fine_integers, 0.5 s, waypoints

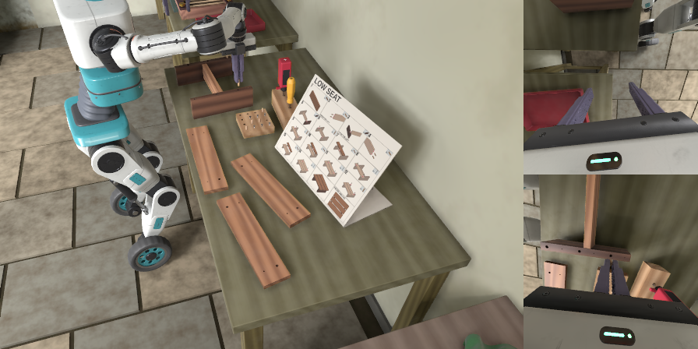R 480 -180 141, 0 0 -100, 100 -8 0, 6. L 419 340 219, 0 0 -100, -100 0 0, 86. Base. Camera -66 -1475 998, 32 64 -70, 90 -44 0
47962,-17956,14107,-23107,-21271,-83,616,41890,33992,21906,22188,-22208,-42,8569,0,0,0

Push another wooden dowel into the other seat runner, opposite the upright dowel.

48005,-17309,11876,-23111,-21269,-67,15,41896,34006,21903,22189,-22204,-38,8569,10,7,4
